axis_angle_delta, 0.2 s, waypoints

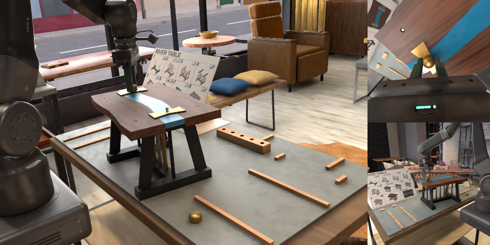R 472 166 245, 0 0 -100, -69 -72 0, 29. Base. Camera -71 -845 532, 55 76 -35, 79 -61 -8

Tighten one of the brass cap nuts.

position: 0.0 0.0 0.0; rotation: 0.00 0.00 -1.00 27.5; gripper: 0.0
base: 0.0 0.0 0.0
